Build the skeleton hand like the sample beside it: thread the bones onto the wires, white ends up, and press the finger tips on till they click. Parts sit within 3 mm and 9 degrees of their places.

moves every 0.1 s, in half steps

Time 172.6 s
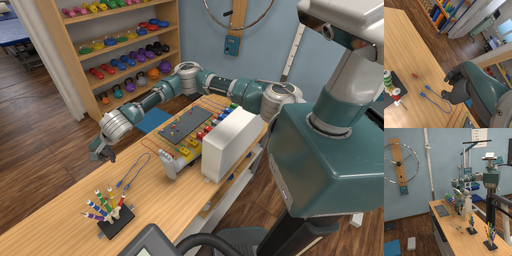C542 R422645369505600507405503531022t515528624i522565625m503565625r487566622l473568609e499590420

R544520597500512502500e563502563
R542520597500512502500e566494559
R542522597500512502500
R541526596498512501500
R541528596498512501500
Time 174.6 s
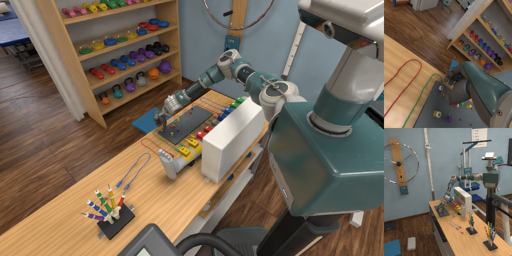C542 R456688459500600500424500565022t515528624i522565625m503565625r487566622l473568609e542591446

hold
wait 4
R500498498
hold
hold
hold
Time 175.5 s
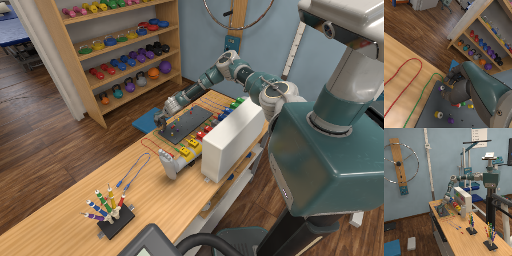C542 R456689459500600500424500565022t515528624i522565625m503565625r487566622l473568609e542591446

R503508497i499499500r500499500l500499501
R503518497t500503500i499498500m501498500r500496500l500498501
R503524497t500502500i500499500m501500500l500496500
R502524499t501506499i500498499m500499500r500496500l500495500
R502516499t500503500i500496500m500496500r500495500l500495500
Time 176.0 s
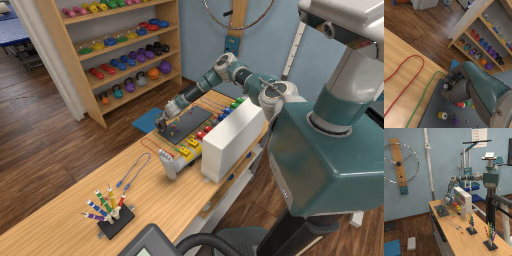C542 R456695459501600500424500565016t515532624i521563625m504564625r487561622l473563609e540593445

R502506499t500503500r500494500l500495500
Rt500502501m500496501r500494500l500495500
R503500497t500503500i500496500m500496500r500494500l500494500
Rt500504500i500495500m500495500r500494500l500495500
Rt500505500m500495500l500495500
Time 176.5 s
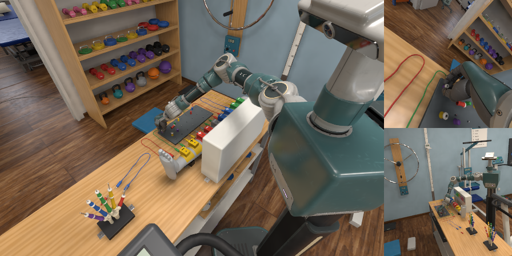C542 R457695459500600500424500565007t515535625i521558626m504557625r487552622l472555609e539594445

R502494499t500501500i500499500m500499500r500499499l500498500
R502478499t500505498i500498499m500500499
R501458496t501509496i500496498m500499498
R497440485t501512496i500494498m500497498
R491430469500496498500t501510497
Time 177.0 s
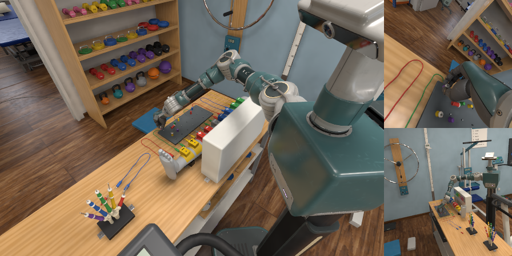C542 R456686457500600501424500565004t515538623i521557625m504558625r487552621l472554609e542591446

R484434447501492496500m500496498
R476442428503490497500i499494498
R471446417503488497500m501495498
R470444412503488495500
R470444410503488495500
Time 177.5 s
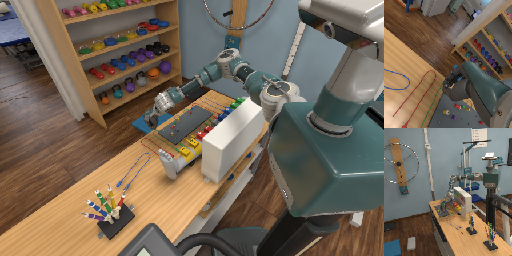C542 R450672440504600503419501558004t515538624i521556625m504558625r487552621l472554609e541589446

R470446410503488495500
R470450410503486497500
R469450408503486497500e451498482
R467454408503488495500e440498475
R465458405503488495500e439498473
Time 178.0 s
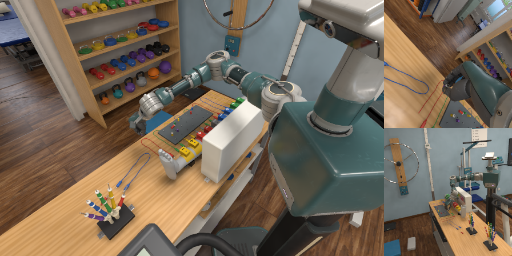C542 R440658413508599507412503547004t516538624i521556625m504558625r487552621l472554609e529589442

R463464405503488495500
R463466405503486495500
R462470402503486497500
R462474402503488497500
R462480402503488495500
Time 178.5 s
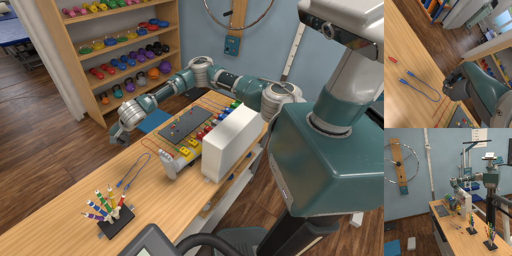C542 R431651391511599511407506537004t516538624i521556625m504558625r487552621l472554609e511590431

R460482402503486495500e429496436
R460486402505486497500e434494433
R460488402505488497500
R460488400503488497500
R460486400503488497500
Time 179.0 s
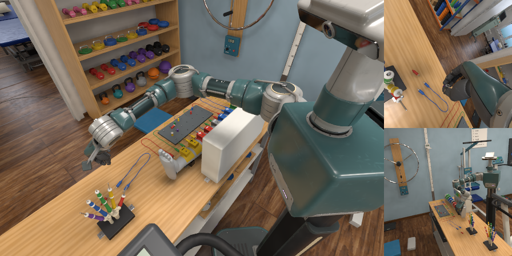C542 R418647362514598516404509525004t516538624i521556625m504558625r487552621l472554609e493589411

R460488402503488497500
R460488402503486497500e454494409
R460488402503486497500e459490404
R462486400505488497500e464492395
R477490398505488497500e473496399
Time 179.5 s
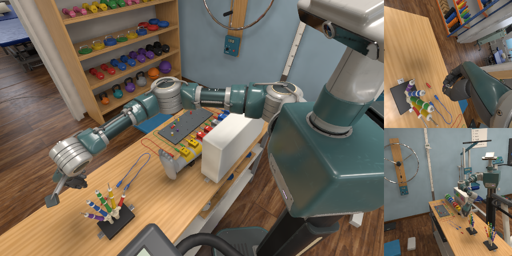C542 R407644336516596522402513514004t516538624i521556625m504558625r487552621l472554609e482588386

R494494396503488497500e480498405
R510496410503488497500
R520500427502490499500
R519510455
R515518479500496500500
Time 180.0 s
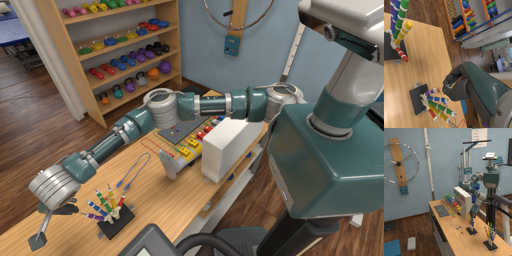C542 R409645318516596525401515507004t516538624i521556625m504558625r487552621l472554609e479588369

R508514492
hold
hold
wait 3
R504500501
Rt499508498m500494498
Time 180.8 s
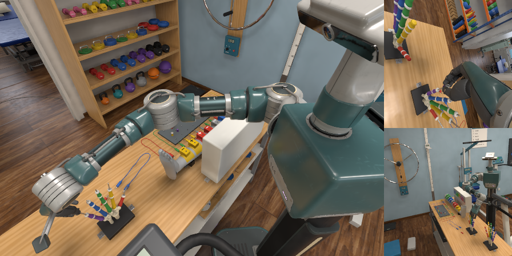C542 R410647318516596525401515506004t516538624i521556625m504558625r487552621l472554609e479589369

hold
hold
Rt500509497i500494498m501494498r500499500l500499500
hold
R502502499500502498500
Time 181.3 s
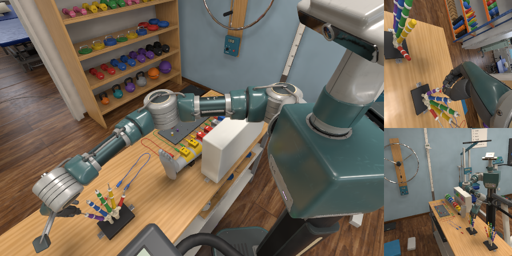C542 R410647318516596525401515506003t515538624i522555625m504557626r487551621l472553610e479589369

R502506499501502496500
R504510499
R506510501
R506510501
R504510501
